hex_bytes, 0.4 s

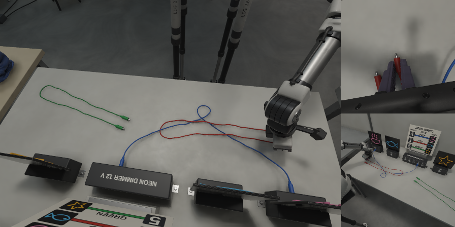R 362 608 184, 42 90 -13, -28 0 -96, 11. Base. Camera 626, -5 89 46, 100 5 0

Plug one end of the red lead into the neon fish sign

7E58BD5546267E2A1FFF1800800800
